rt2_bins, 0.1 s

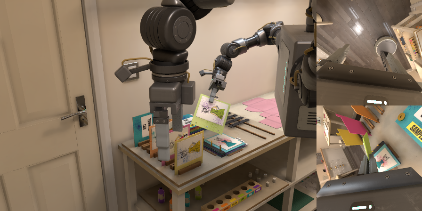R 393 -398 1001, 20 68 -70, 30 -72 -62, 4. L 383 501 1247, 0 0 -100, 0 -100 0, 110. Base. Camera 258 1029 1521, 25 -90 -35, -97 -25 -4

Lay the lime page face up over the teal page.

0 122 128 123 141 128 119 255 128 128 128 128 128 128 0 128 128 128
